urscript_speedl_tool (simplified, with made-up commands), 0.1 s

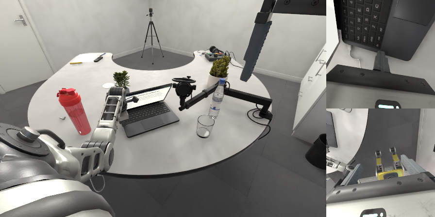R 169 87 163, 0 100 0, 77 0 -64, 110. L -210 540 568, -7 99 15, 43 17 -89, 0. Camera 571, 0 61 79, 100 0 0

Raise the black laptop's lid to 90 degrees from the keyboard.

right: speedl(in_tool([0.000, 0.000, 0.000, 0.00, 0.00, 0.00]), a=5)
right: rq_move(0)
left: speedl(in_tool([-0.003, -0.007, 0.025, -0.06, 0.01, -0.01]), a=5)
left: rq_move(255)
